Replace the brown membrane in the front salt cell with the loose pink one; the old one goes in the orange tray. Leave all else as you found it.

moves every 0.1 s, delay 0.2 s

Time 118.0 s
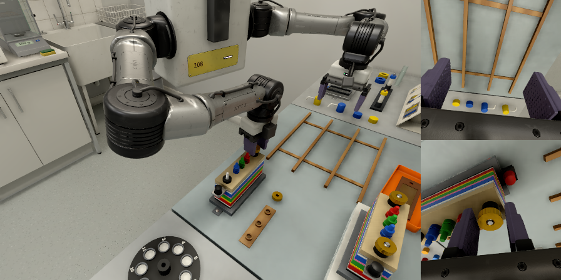C538 R531614384500600500572500569035e467556334 L594589407500600500423500564094e634552478

R500500500500439500500
R500499500500439500500
R500500500500438500500
R500500500500438500500e503492501
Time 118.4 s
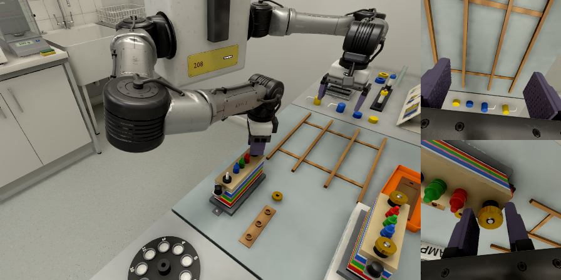C538 R531614384500600500491500600035e468553334 L594589407500600500423500564094e634552478

R500500500500438501500
R500499500500438501500
R500499500500438500500e501491500
R500500500501438500500
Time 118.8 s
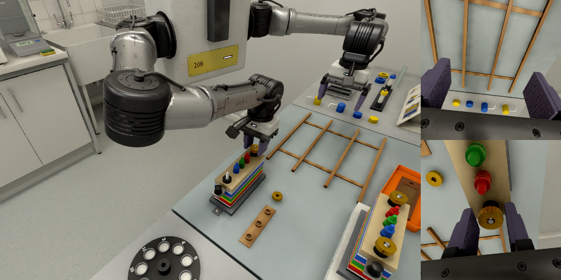C538 R531614384500600500411500545035e469550334 L594589407500600500423500564094e634552478

R500500500500438500500
R500500500500438500500
R500499500500438500500
R500500500500439500500e502493501
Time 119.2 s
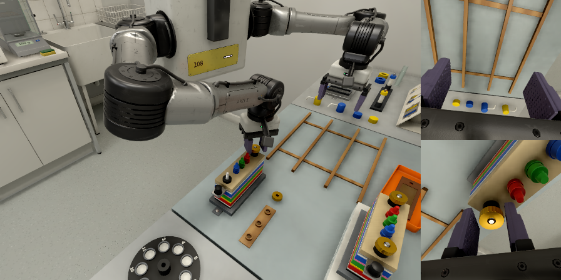C538 R531614384500600500405500469035e469547334 L594589407500600500423500564094e634552478

R500500500500438500500
R500499500500438501500
R500499500500440501465
R500500500500449500500e502494501
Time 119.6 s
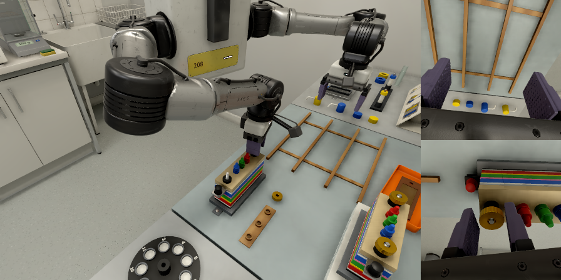C538 R531614384500600500476500403035e470544335 L594589407500600500423500564094e634552478

R499500500501466500500
R500500500500504500500
R500500500500540500500
R500500500500558500500
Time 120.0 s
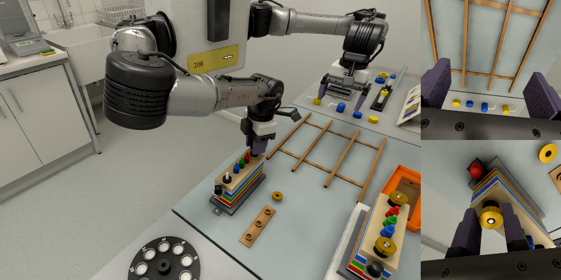C538 R531614384500600500535500406029e470543335 L594589407500600500423500564094e634552478

R500500500500562500500e498504499
R500500500500562500500
R500500500500562500500
R500500501500562500500
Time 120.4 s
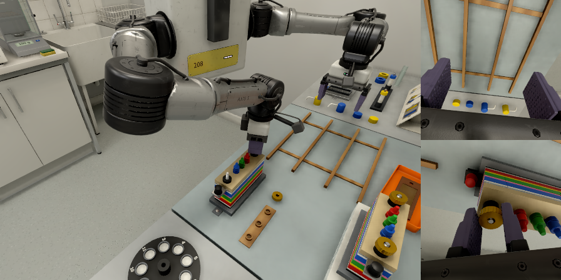C538 R531614384500600500456500410028e470545334 L594589407500600500423500564094e634552478

R500500501499562500500e499503499
R500500501499562500500
R500500501500562500500
R500500501500561500500
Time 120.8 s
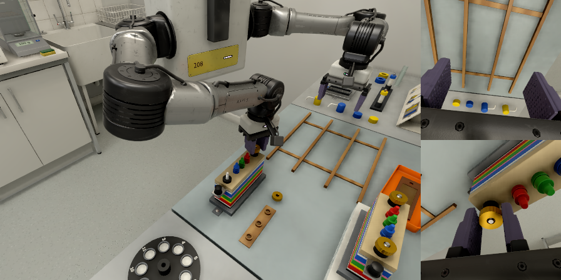C538 R531614384500600500405500468028e469547334 L594589407500600500423500564094e634552478

R500500501500562500500e500504500
R500500501500562500500
R501500501500562499500
R501500501500562499500
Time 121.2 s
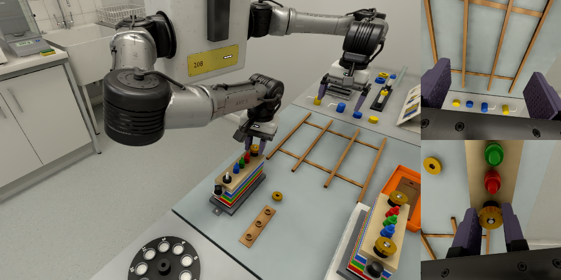C538 R531614384500600500423500564028e468550334 L594589407500600500423500564094e634552478

R501500501500562500500
R501500500500561500500e499505500
R501500500499562500500
R501500500499562499500
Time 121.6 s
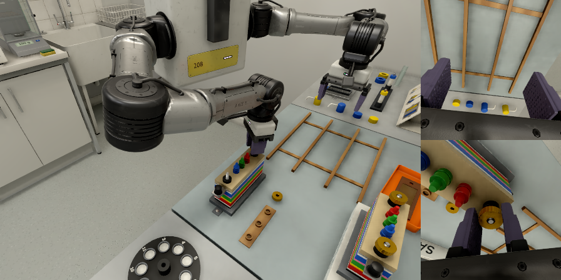C538 R531614384500600500491500600028e468553334 L594589407500600500423500564094e634552478

R501500500499562499500
R501500500499562500500e499507500
R500500500500562500500
R500500500500562500500
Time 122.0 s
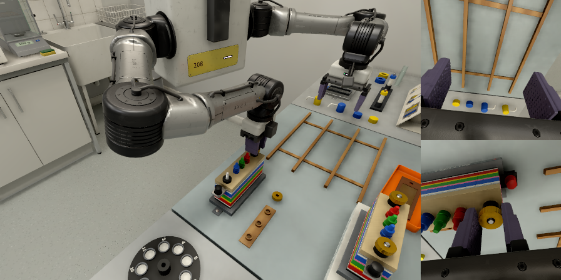C538 R531614384500600500572500569028e467557334 L594589407500600500423500564094e634552478

R500500500500560500510e498506500
R500500500499553500507
R500500500499538500500
R500500500500499500500
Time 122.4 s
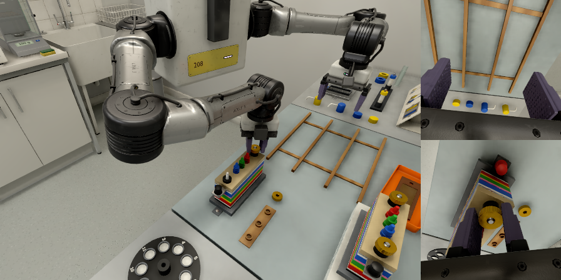C538 R531614384500600500598500478030e466560334 L594589407500600500423500564094e634552478

R500501500501461500500
R500500500500442500500e501491499
R500500500500439500500
R500499500500438500500
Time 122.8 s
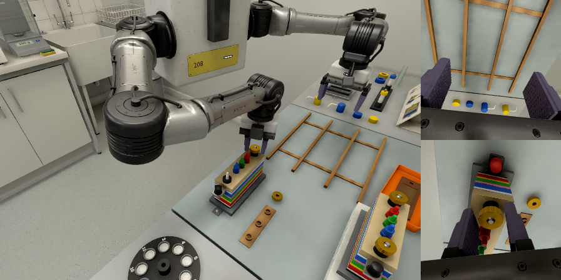C538 R531614384500600500598500483035e466560334 L594589407500600500423500564094e634552478

R500500500500438500500e502492500
R500500500500438500500
R500500500500438501500
R500500500500438501500e503490500
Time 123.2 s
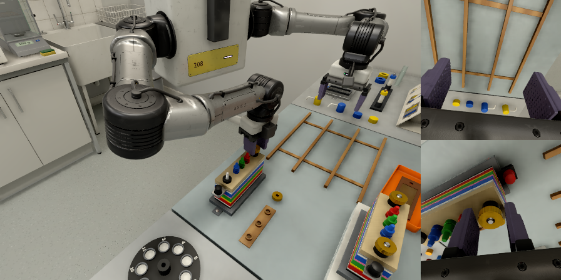C538 R531614384500600500575500566035e467556334 L594589407500600500423500564094e634552478

R500499500501438500500
R500499500501438500500
R500500500500439500500
R500500500500439500500e502490500
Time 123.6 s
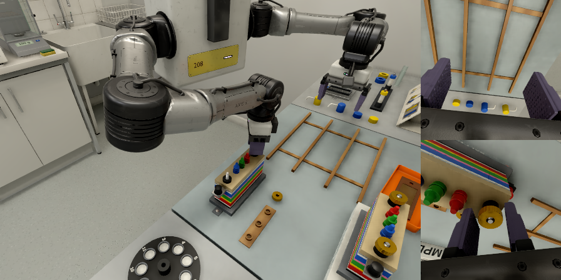C538 R531614384500600501484500599035e468552334 L594589407500600500423500564094e634552478

R500500500500438500500
R500500500500438500500
R500500500500438500500
R500500500500438500500
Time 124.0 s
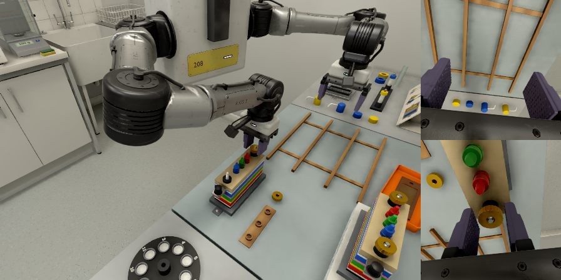C538 R531614384500600500413500549035e468549334 L594589407500600500423500564094e634552478

R500500500500438500500e503491501
R500500500500438500500
R500499500500438500500
R500500500500439500500
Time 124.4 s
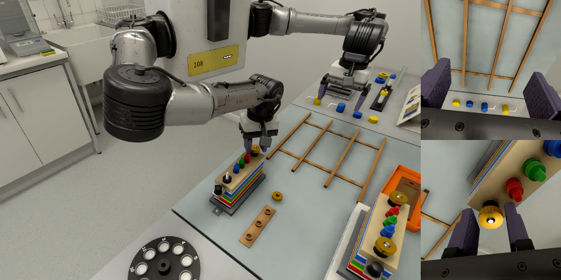C538 R531614384500600500404500472035e469547334 L594589407500600500423500564094e634552478

R500499500500438500500
R500500500500438500500
R500500500500440500465e502493501
R500500500500447500500
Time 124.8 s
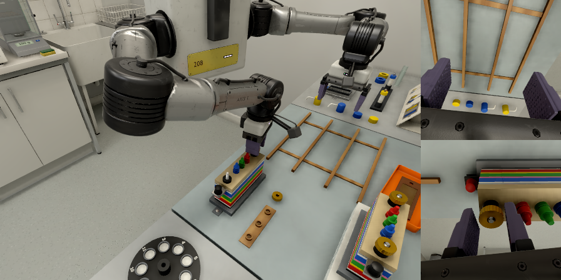C538 R531614384500600500462500408035e470545334 L594589407500600500423500564094e634552478

R500499500500458500500
R500500500500476500500
R500500500500491500500
hold
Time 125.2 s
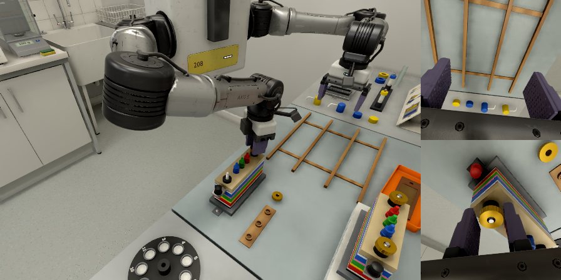C538 R531613384500600500536500407029e470543335 L594589407500600500423500564094e634552478

hold
hold
hold
R500500500500525500500
R500500500500550500500e500502500
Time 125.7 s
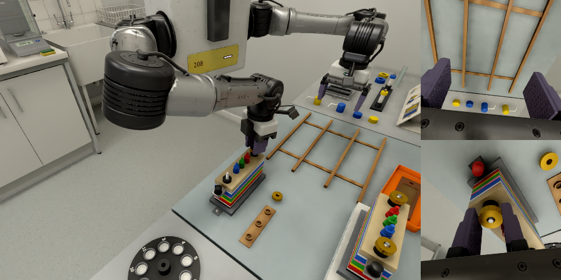C538 R531613384500600500544500410028e470543335 L594589407500600500423500564094e634552478

R500500500500561500500
R500500500500562500500
R500500500500562500500
R500500500500562500500e498505499
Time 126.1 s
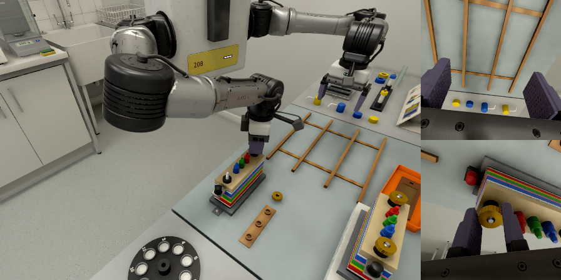C538 R531614384500600500466500406028e470545334 L594589407500600500423500564094e634552478

R500500500500562500500
R500500500500562500500
R500500500500562500500e499504500
R500500500499562500500
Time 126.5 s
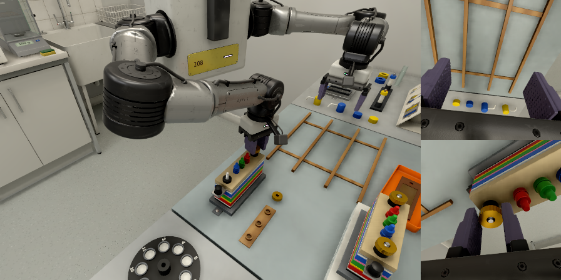C538 R531614384500600500405500468028e469548334 L594589407500600500423500564094e634552478

R500500500499562500500
R500501500500562500500
R500501500500562499500e499505500
R500501500500562500500
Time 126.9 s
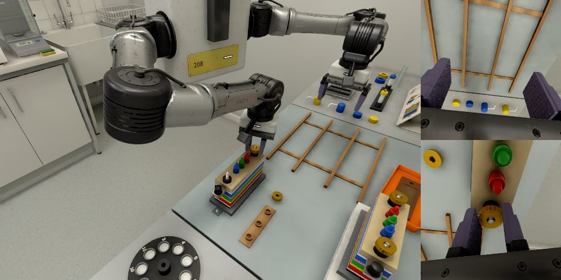C538 R531614384500600500416500554028e468550334 L594589407500600500423500564094e634552478

R500501500500562500500
R500500500500562500500
R500501500500562500500
R500501500499561500500
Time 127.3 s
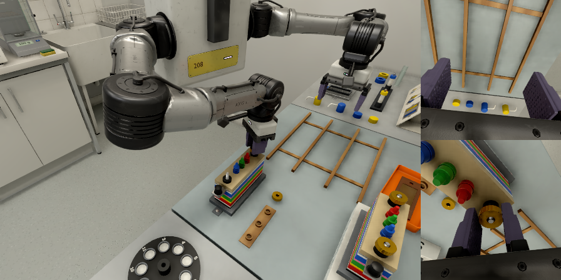C538 R531614384500600500480500598028e468552334 L594589407500600500423500564094e634552478

R500501500499562500500e499506500
R500501500499562500500
R500500500500562500500
R500500500500562500500e498507500
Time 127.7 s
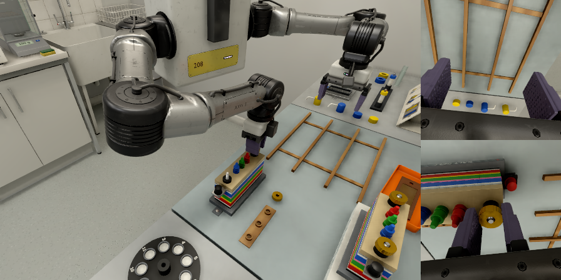C538 R531614384500600500564500577028e467555334 L594589407500600500423500564094e634552478

R500500500499562500500
R500501500499560500510
R500500500500551500507
R500500500500535500500e499503500
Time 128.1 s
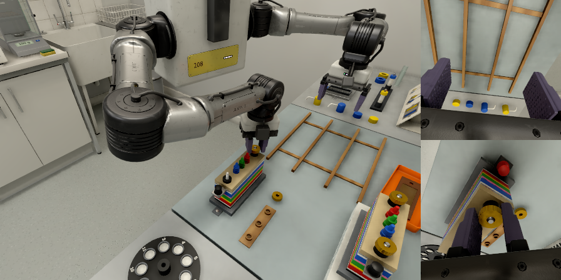C538 R531614384500600500600500498028e467559334 L594589407500600500423500564094e634552478

R500500500500497500500
R500500500500460500500
R500500500500441500500e501491499
R500500500500438500500
